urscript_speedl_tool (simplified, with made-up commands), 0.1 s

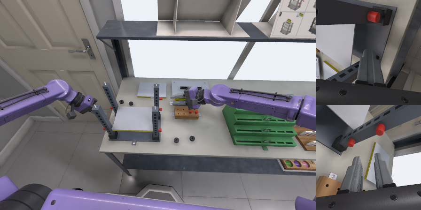R 85 484 418, -80 50 32, -31 -81 50, 24. L -280 533 359, 57 82 -2, -82 57 3, 0. Base. Head 6 52. Camera 650, 0 78 62, 100 0 0

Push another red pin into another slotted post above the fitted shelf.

right: speedl(in_tool([-0.051, -0.037, -0.020, 0.61, -0.38, -0.22]), a=5)
right: rq_move(189)
left: speedl(in_tool([0.000, 0.000, 0.000, 0.00, 0.00, 0.00]), a=5)
left: rq_move(255)
set_base([0.000, 0.000, 0.00])
set_head([0.00, 0.00])
